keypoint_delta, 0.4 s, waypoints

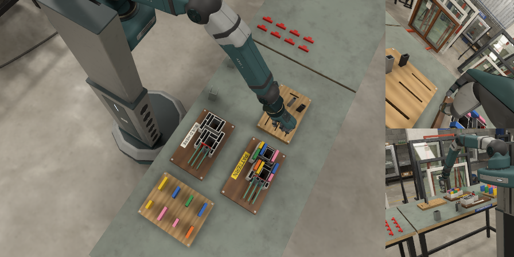R 371 978 354, 0 100 0, 85 0 -53, 10, tips 15 29 124, 15 65 125, 7 44 74. Base. Camera 1960, 2 94 33, 100 -2 0

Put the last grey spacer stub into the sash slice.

R500500500504500497496500502t500500500i500500500m500500500 B601500500
